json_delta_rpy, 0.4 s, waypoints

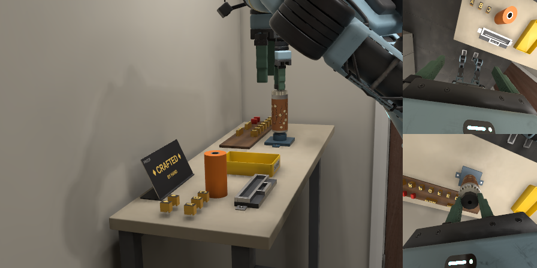R 467 -591 204, 0 0 -100, -41 91 0, 35. L 423 89 324, 0 0 -100, 0 -100 0, 110. Base. Camera 286 1145 443, 25 -94 -23, -97 -25 -4

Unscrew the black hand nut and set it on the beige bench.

{"right": {"position": {"x": -0.7, "y": -1.2, "z": 1.0}, "rotation": {"roll": 0.0, "pitch": 0.0, "yaw": 51.9}, "grip": 0.22}, "left": {"position": {"x": -0.6, "y": 0.0, "z": 0.2}}, "base": {"forward": 0.0, "left": -0.2, "turn_left": 0.0}}
